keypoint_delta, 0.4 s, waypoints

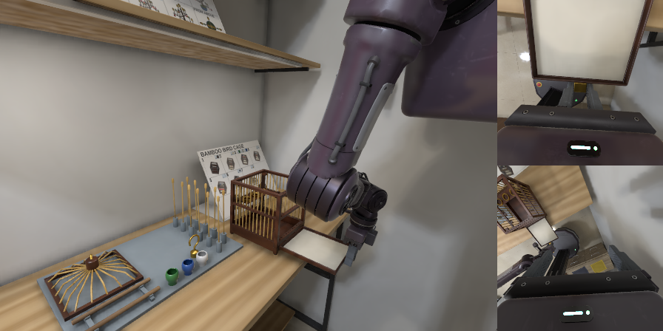R 462 -41 909, 0 100 0, 86 0 51, 110. L 321 458 633, -9 99 6, 62 1 79, 23. Base. Camera 487, 1 27 96, 100 -4 0

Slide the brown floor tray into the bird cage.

R501500499 L492499507486499482515500518 B500500500
